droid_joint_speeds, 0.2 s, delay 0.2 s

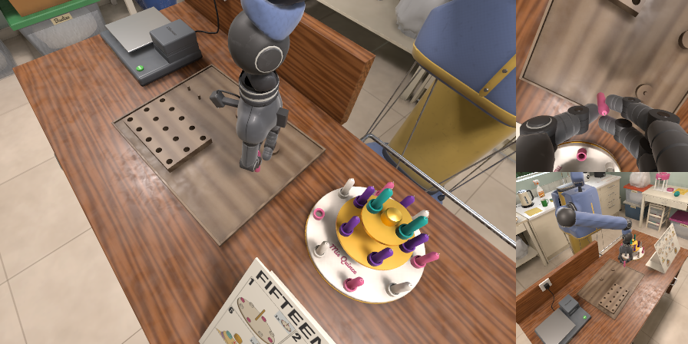R joints 116 24 -119 106 -69 19 -48, 735 -87 134, -2 -3 -100, -80 -60 3, 2, tips 0 -15 176, 15 14 179, -15 6 176. Torso joints 575. Camera 898 178 594, -26 -43 -86, -85 52 0

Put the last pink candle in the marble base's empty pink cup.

[-0.02, -0.26, 0.11, 0.13, 0.09, 0.00, 0.13, 1.00, 0.000, 0.000, 0.000, 0.000, 0.000, 0.000, 0.000, 0.000, 0.000, -0.003]
